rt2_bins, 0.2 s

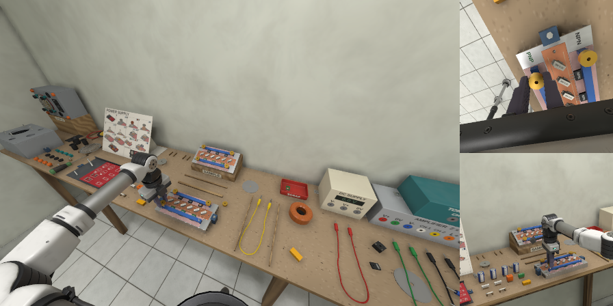R 728 157 72, 0 -1 -100, 71 -70 1, 22. Base. Camera 255 -22 636, 78 -21 -59, -25 -97 0

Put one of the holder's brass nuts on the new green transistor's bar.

0 128 128 128 129 129 128 255 128 128 128
